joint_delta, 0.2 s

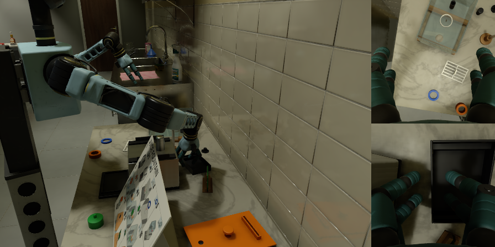R joints 62 40 -89 77 -96 58 -139, 511 -172 801, 3 26 -96, 99 -11 0, 32, tips 19 -24 131, 19 24 131, -19 24 131, -19 -24 131. L joints 35 62 -18 129 -114 96 -56, 470 270 1092, 46 -9 -88, -18 -98 0, 112, tips 19 66 131, 19 -66 131, -19 -66 131, -19 66 131. Torso joints 752. Base. Camera -53 -1116 1423, 47 80 -38, 86 -51 -1

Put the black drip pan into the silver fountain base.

R486488497478496482491501t500500500i500500500m500500500r500500500 Lt500500500
